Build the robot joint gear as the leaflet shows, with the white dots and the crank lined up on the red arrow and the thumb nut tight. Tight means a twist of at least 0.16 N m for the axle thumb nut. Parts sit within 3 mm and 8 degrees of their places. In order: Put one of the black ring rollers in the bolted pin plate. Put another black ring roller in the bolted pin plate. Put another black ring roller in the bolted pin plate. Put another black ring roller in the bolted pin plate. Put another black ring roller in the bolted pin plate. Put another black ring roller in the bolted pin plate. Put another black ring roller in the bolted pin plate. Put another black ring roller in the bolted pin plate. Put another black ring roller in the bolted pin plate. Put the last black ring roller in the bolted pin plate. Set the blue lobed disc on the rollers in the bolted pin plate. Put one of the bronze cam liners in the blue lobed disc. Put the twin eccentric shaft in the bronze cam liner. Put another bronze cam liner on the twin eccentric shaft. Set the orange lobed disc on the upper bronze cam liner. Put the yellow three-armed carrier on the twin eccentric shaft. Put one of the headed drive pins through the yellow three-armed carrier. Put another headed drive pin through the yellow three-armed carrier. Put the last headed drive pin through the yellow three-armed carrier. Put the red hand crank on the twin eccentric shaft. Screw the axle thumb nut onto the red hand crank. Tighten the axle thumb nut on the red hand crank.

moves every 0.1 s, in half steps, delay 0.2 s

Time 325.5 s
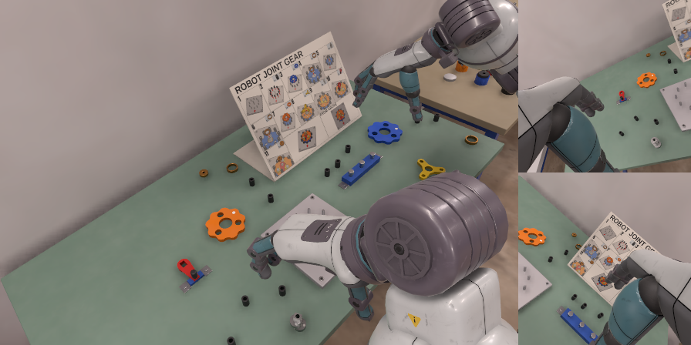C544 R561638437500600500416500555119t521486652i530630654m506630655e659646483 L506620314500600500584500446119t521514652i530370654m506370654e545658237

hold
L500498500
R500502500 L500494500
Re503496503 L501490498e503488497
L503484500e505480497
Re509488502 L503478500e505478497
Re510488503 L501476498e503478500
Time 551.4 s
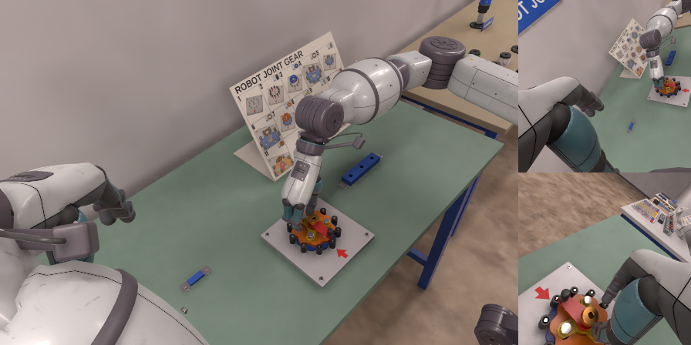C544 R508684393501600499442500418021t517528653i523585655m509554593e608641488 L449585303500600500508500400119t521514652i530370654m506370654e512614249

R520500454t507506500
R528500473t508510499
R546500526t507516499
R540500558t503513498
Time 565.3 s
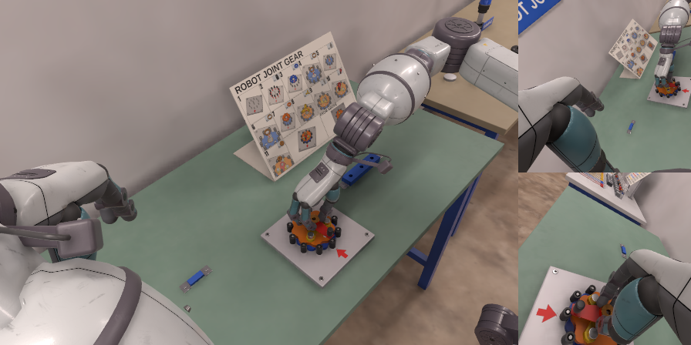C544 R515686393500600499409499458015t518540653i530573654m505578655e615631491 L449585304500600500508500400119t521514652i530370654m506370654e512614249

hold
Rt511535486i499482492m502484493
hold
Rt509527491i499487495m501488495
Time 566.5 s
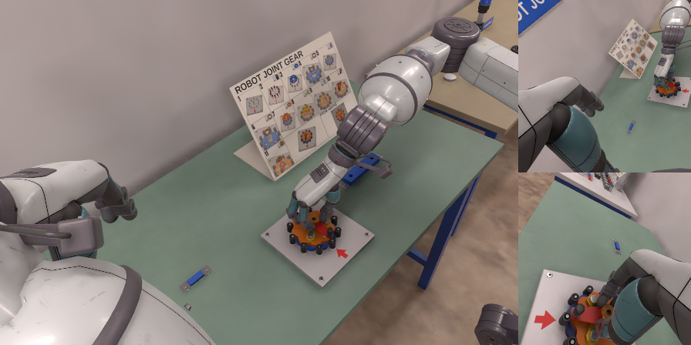C544 R514686393500600499406499467022t517536652i530575654m505581655e614631491 L449584304500600500508500400119t521514652i530370654m506370654e512614249

R509434505501508498500t503490501i499515500m501509500e510456498 Le500498500
R518426510500506500500t502494500i500508500m500504500e522452502
R535426524500494500500m500501500
R552432538500482500500
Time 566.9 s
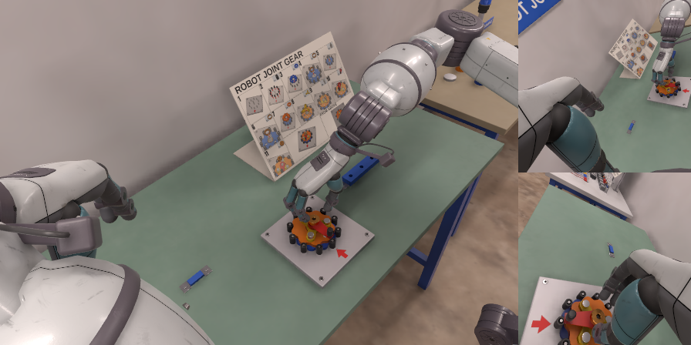C544 R516673394500600499405500470044t520526653i530591654m506591655e616623491 L449585304500600500508500400119t521514652i530370654m506370654e512614249

R564440548500476500500t501500501
R570442554500474500500
R573444553500472497500e579502530
R571444549500472497500e579500527
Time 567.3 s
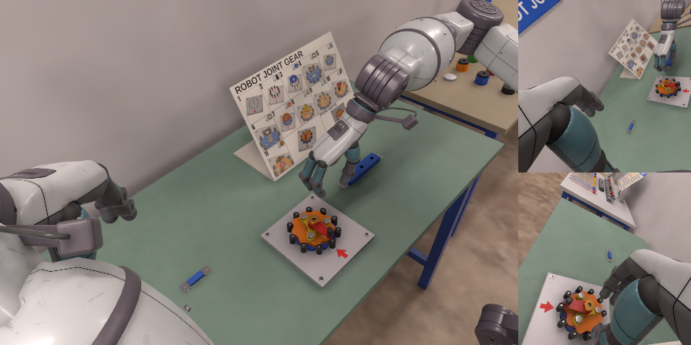C544 R528659403499600499410499456045t521525653i530591654m505590655e631621498 L449585304500600500508500400119t521514652i530370654m506370654e512614248

R562450544500476497500e563502519
R550460537500482497500e549500513
R527480520500490497500e528500508
R509494508500496497500e504502501
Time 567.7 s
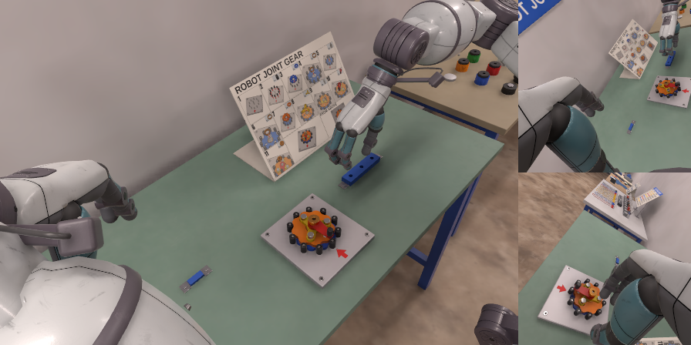C544 R541649413499600499419499442045t521526654i530591654m505590655e645622502 L449584304500600500508500400119t521514652i530370654m506370654e512614249

Re497502500
R497502500
hold
hold
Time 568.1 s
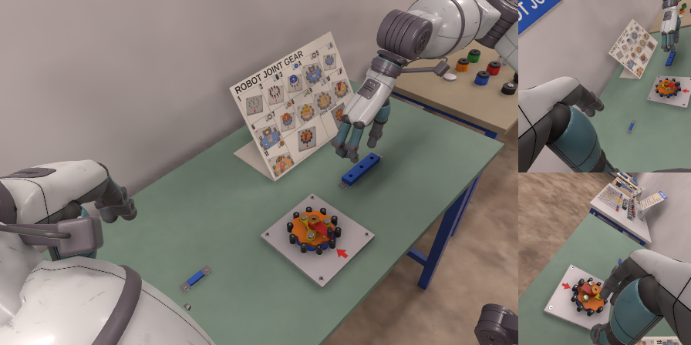C544 R542648414500600499420500440045t521526654i530591654m505590655e646622503 L449585304500600500508500400119t521514652i530370654m506370654e512614249

hold
hold
hold
hold
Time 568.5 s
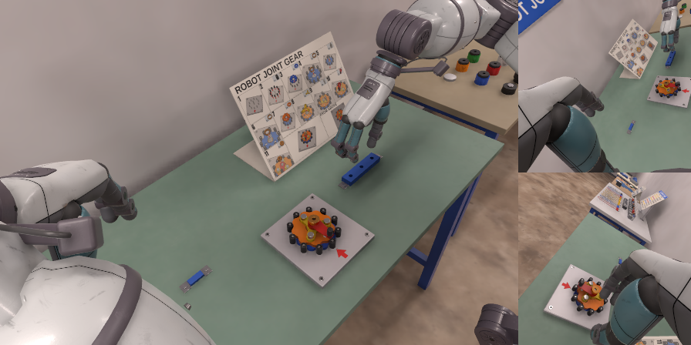C544 R542648414500600499420500440045t521526654i530591654m505590655e646622503 L449584304500600500508500400119t521514652i530370654m506370654e512614249

hold
hold
hold
hold
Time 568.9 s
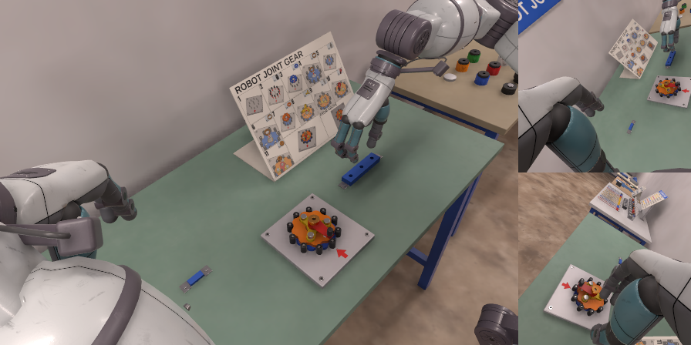C544 R542648414500600499420500440045t521526654i530591654m505590655e646622503 L449584304500600500508500400119t521514652i530370654m506370654e512614249

hold
hold
hold
hold
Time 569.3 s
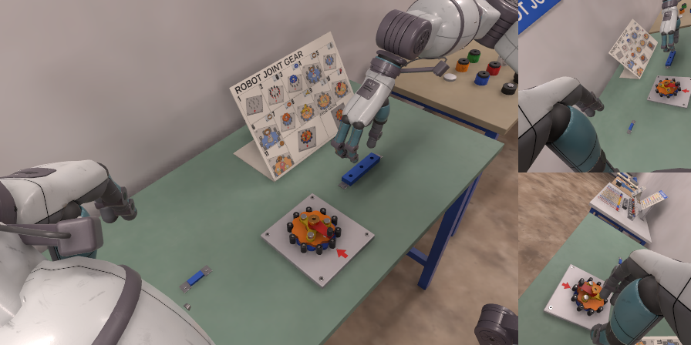C544 R542648414500600499420500440045t521526654i530591654m505590655e646622503 L449584304500600500508500400119t521514652i530370654m506370654e512614249

done
